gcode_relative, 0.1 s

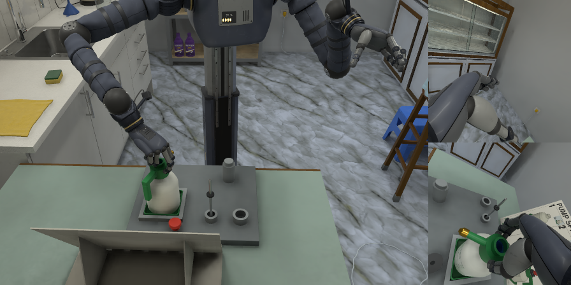R 500 -341 197, 0 0 -100, 69 73 0, 47, tips 15 15 124, 24 77 125, 6 76 125, -10 41 57, -21 41 52. L 577 255 480, 78 -36 -52, -48 -87 -12, 96, tips 15 12 123, 21 -106 124, 4 -106 125, -13 -107 122, -28 -104 102. Base. Camera 1365 -366 899, -79 18 -59, 23 97 -2

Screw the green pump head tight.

T1 G91 G1 X-0.5 Y0.9 Z0.0 A-0.1 B0.1 C-6.8 S31.8
T1 M100 (middle) 0.0 -1.0 0.0
T1 M100 (little) -0.5 1.2 -1.0
